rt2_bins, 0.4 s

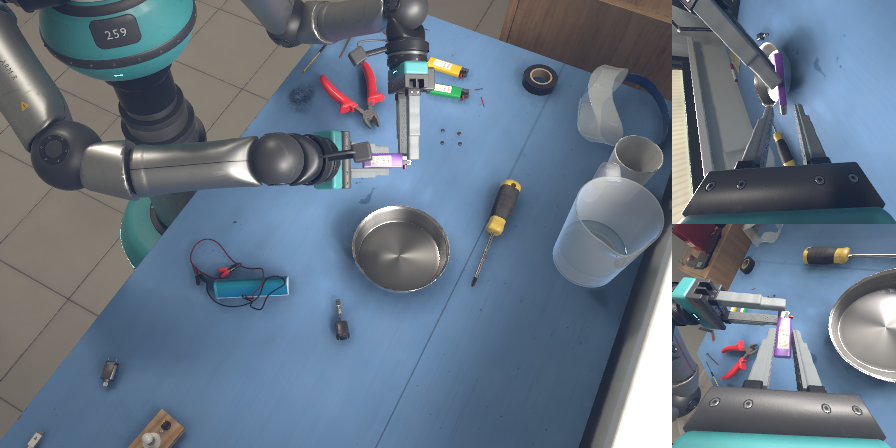R 304 339 95, -25 74 -63, 79 -22 -57, 23. L 294 390 83, 80 -22 -56, -59 -9 -80, 30. Camera 844 114 885, -49 14 -86, 28 96 -1

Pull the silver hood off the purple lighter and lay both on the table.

0 128 128 128 128 128 128 254 128 128 128 128 128 128 254
